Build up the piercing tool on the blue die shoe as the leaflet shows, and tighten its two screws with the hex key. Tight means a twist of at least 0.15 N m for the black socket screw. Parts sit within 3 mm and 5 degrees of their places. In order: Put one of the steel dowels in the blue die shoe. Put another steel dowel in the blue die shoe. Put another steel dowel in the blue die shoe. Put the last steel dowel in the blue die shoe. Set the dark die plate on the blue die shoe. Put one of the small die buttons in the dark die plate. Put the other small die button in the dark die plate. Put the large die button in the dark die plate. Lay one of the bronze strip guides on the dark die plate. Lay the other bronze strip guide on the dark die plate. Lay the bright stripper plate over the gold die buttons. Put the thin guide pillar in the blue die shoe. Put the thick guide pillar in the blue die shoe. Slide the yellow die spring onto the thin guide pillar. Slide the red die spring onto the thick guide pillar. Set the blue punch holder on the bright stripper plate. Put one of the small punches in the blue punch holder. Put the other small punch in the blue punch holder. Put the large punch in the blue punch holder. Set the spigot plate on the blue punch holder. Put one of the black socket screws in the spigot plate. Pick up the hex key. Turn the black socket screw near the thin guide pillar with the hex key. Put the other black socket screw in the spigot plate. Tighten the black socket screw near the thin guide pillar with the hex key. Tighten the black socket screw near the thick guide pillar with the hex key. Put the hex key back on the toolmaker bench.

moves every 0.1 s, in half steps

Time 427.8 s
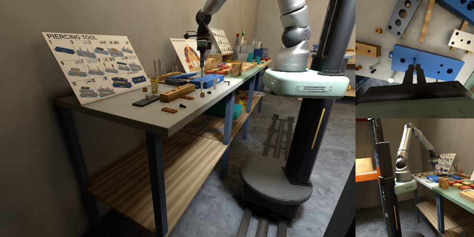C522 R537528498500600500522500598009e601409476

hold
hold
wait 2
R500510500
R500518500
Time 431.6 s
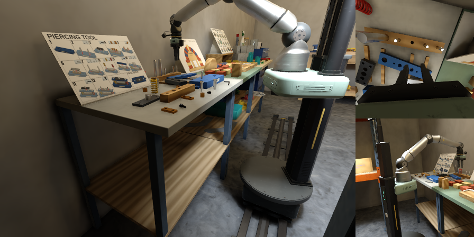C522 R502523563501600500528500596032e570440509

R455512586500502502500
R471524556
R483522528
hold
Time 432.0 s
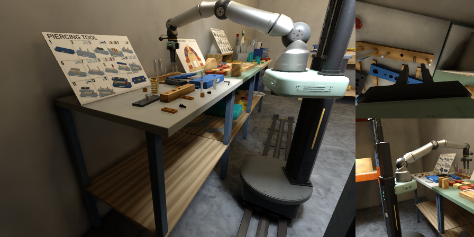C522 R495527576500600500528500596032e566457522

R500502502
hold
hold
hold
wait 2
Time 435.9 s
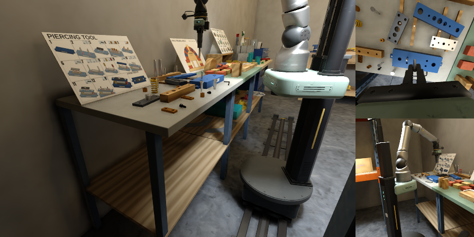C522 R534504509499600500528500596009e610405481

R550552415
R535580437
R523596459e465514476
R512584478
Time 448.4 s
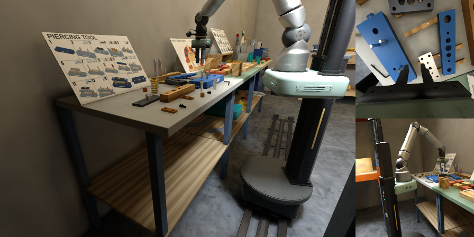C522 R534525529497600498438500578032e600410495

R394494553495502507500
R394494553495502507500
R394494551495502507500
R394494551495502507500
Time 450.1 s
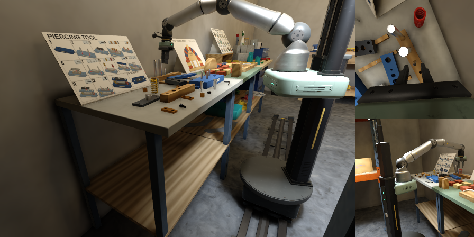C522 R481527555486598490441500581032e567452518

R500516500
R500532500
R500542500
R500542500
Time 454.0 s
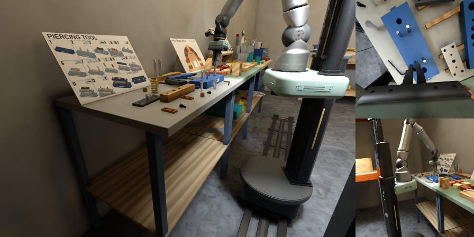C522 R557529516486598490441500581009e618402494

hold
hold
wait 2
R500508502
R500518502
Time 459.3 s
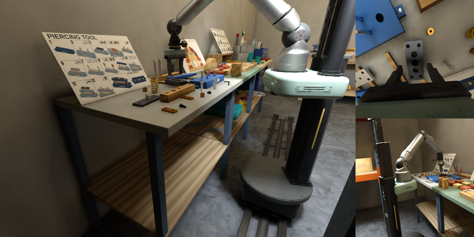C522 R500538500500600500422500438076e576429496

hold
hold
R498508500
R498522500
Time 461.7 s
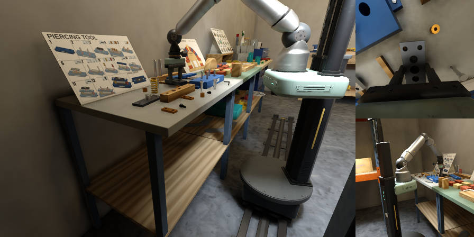C522 R500549500500600500422500438054e572435497

R506448501500506500500
R528420505500522500500
R554408507500540500500
R571426510500550500500
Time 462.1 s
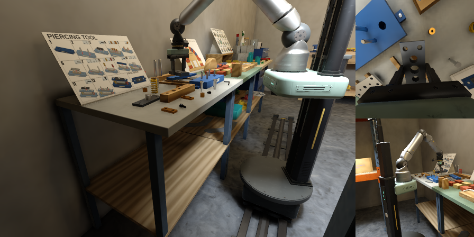C522 R506535501500600500412500452054e581424495

R577454511500556500500
R579474511500560500500
R581480513500560500500
R581484513500560500500e552464480
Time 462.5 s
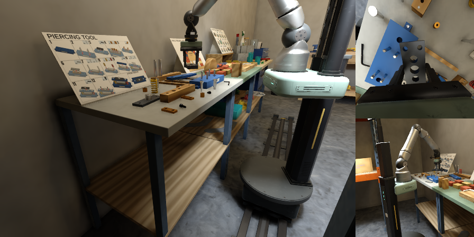C522 R524528504500600501400500496054e594413492

R581488511500560500500
R582490509500558500500
R577496511500556498500
R560508508500544498500
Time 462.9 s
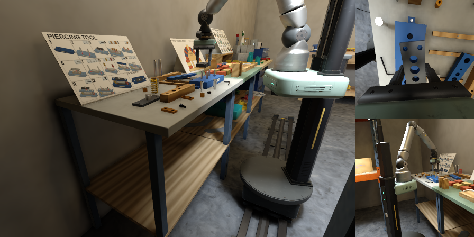C522 R540527506499600501407499536054e606407488

R539518507500528500500
R519514505500514500500
hold
hold
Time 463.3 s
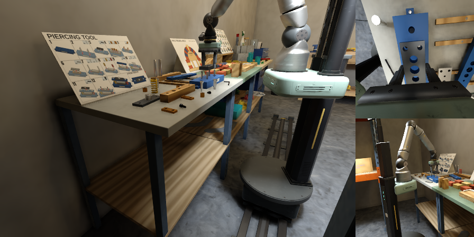C522 R547531507500600501415500553054e607406488

hold
hold
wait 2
R500504500
R500512498498500500500
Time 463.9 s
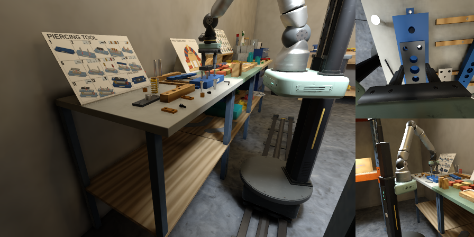C522 R547532507500600501415500552054e606407488

R500512498
R500508500
hold
hold
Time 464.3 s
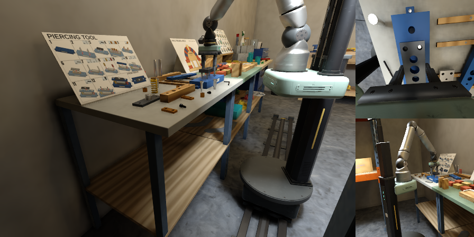C522 R547534507500600500415500553054e604408489

hold
R500508500
R500522500
R500530500
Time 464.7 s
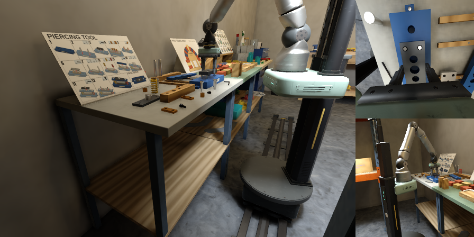C522 R547538507500600500415500553054e602409489

R502526500
R500520500
R500512500
hold
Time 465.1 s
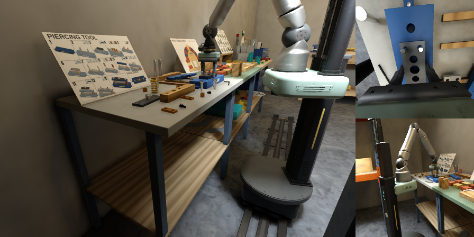C522 R547543507500600500415500552054e597411490

hold
hold
R500502500500500500522
hold
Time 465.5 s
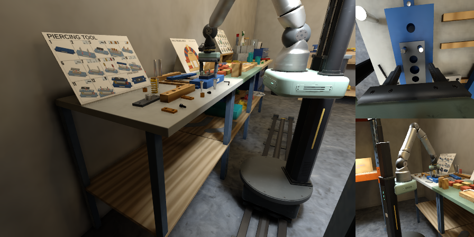C522 R547543507500600500415500552076e597411490

hold
hold
R500490500
R500470500
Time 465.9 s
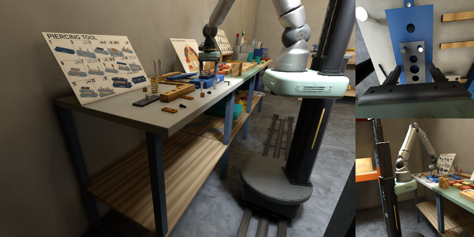C522 R547542507500600500415500553076e598411490

R493450493
R477438482
R453444466500498500500
R430462448500496500500
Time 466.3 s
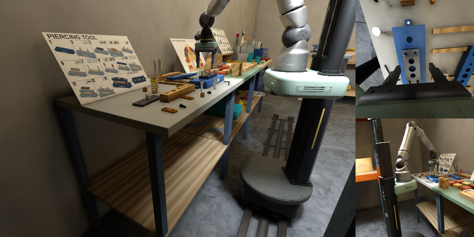C522 R539529502500600500414500552076e604408487

R417482438500494500500
R411494435500494500500
R411502435500494500500e442534468
R411506435500494500500
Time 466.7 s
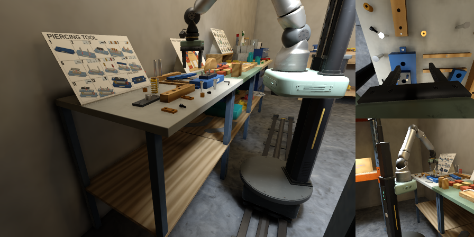C522 R520528487500600500412500548076e593414482

R415516435500494500500
R420532442500496502500
R437540453500496502500
R464542474
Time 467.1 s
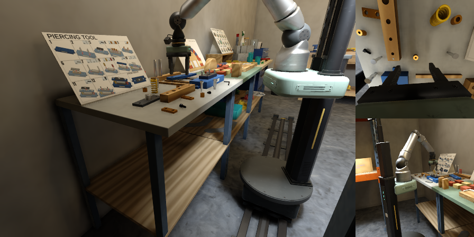C522 R504535475501600500410500544076e580424476

R487532492
R496516499
R500504500
hold
hold
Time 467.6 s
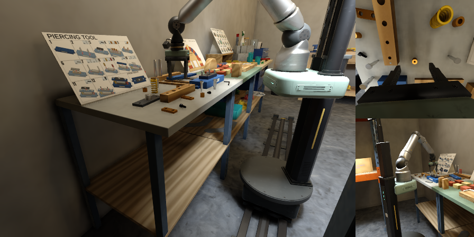C522 R503539475500600500410500545076e577427476

hold
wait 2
R500514500500500500464
R500530502
R500542502
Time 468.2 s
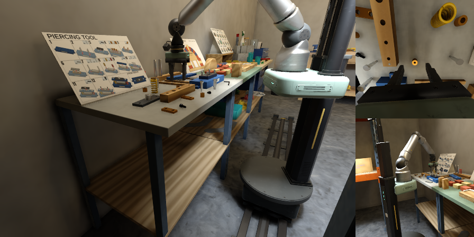C522 R504541475500600500410500545058e576429476

R500542500
R500534498
R500522500
R500510500
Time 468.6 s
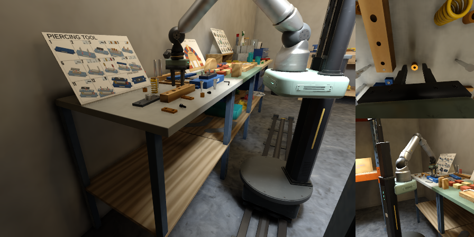C522 R503549475500600500410500545040e573432476

hold
hold
R500500500
R500500500500500500460
hold
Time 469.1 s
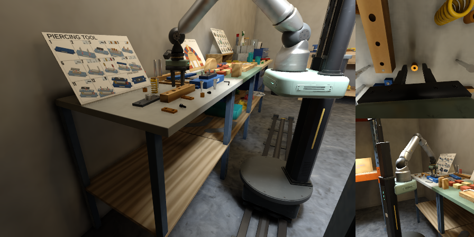C522 R503550475500600500410500545034e572432476

hold
hold
hold
hold
R509480506500500500504
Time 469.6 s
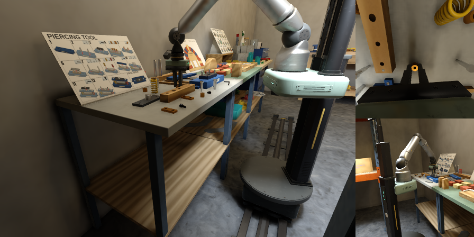C522 R504549475500600500410500545016e572432476

R524458516
R551442533
R571436548
R580430554
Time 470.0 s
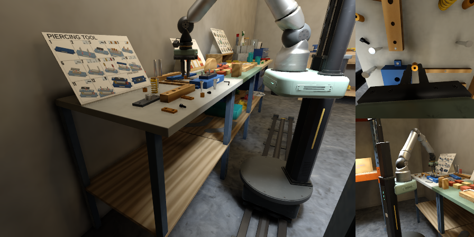C522 R516536483499600500411499545017e583421479

R584432554
R586436557
R588448557
R584490554
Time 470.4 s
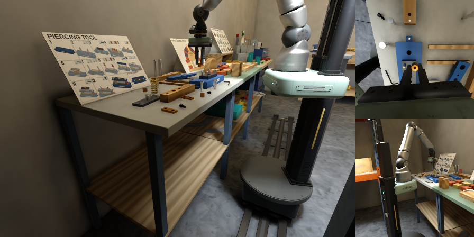C522 R535524495499600500410499545017e602408485

R575530549e527488510
R545548532
R518548511
R504532503
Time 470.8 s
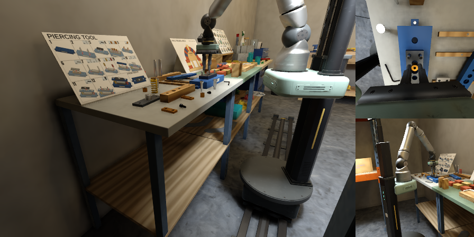C522 R543534501500600500410500545017e603408487

hold
hold
hold
hold
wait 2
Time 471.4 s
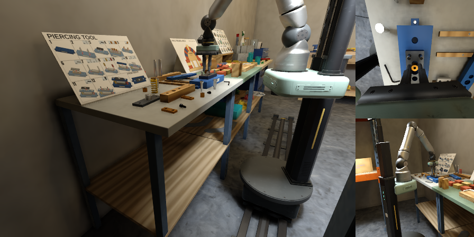C522 R543534501500600500410500545017e602408487

R500508500
R500518500
R500518500
R500514500
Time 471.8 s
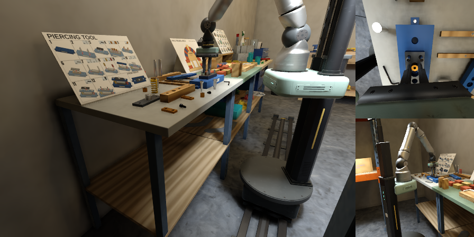C522 R543537501500600500410500545017e600409487

hold
hold
hold
R500504500
R500510500
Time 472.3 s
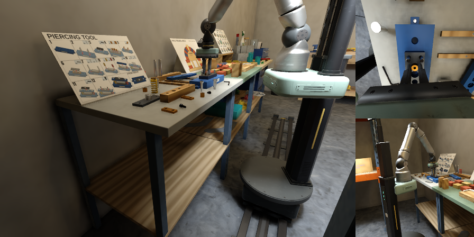C522 R543538501500600500410500545017e599410487

hold
hold
hold
R500500502500498500524
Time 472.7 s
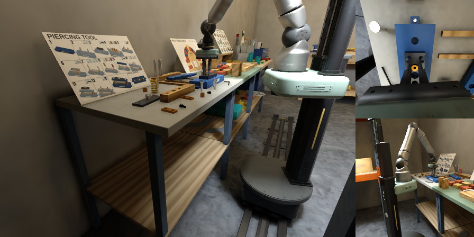C522 R543539501500600500410500544017e599410487

hold
R500500500
hold
R500488498
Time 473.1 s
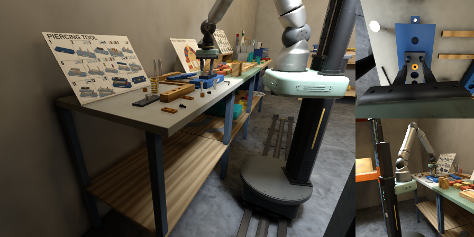C522 R543539501500600500410500544041e599410488

R500462498
R498432489
R494408473
R489408445
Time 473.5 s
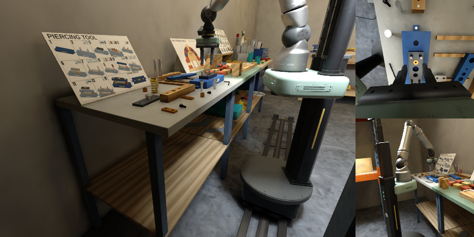C522 R542522497500600500410500544041e609405486

R484428414500498500500
R477460393500496498500
R475488382500496498500
R475510382500496500500
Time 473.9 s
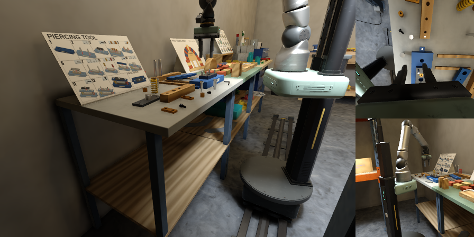C522 R538515476500600501409500542041e612404480

R477520383498496502500
R477528383498496500500
R476538385500496500500e454528448
R477552393e452534446
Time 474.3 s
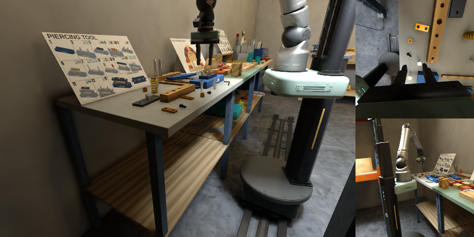C522 R532523447500600501408500539041e603409470

R481568406498498500500e448542449
R485574433498498500500
R492566464500498502500
R498544488
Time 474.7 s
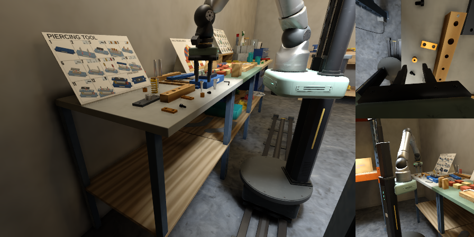C522 R530536435500600501407500538041e592418461

R500518498
hold
hold
hold
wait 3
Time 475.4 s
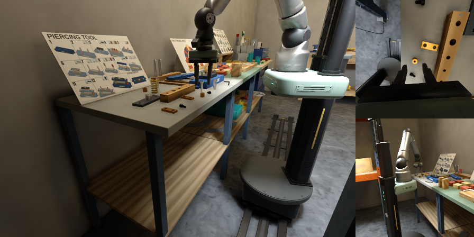C522 R530538435500600500407500538041e592418460

R500516500
R498532500
R498542500
R500542500
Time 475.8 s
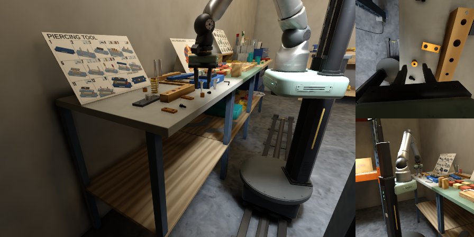C522 R529544434500600500407500538041e588421459

R500534500
R500522500
R500510500
hold
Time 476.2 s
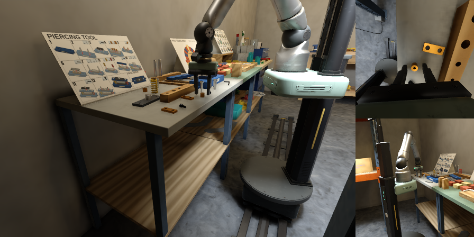C522 R530550434500600500407500538041e586424458

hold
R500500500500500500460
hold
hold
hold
